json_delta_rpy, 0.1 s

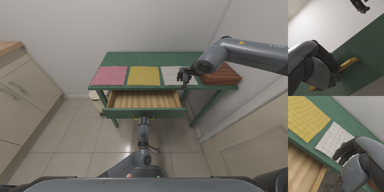R 552 -218 914, 0 1 -100, 100 -1 0, 54, tips 17 11 123, 27 82 125, 6 82 124, -13 41 66. L 432 -12 705, 94 0 -33, -33 -1 -94, 0, tips 17 -44 122, 24 -54 124, 6 -51 124, -14 -58 120. Base. Head 0 49. Camera 131 -1 1285, 66 0 -75, 0 -100 0

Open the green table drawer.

{"left": {"position": {"x": -2.5, "y": 0.0, "z": -0.5}}}
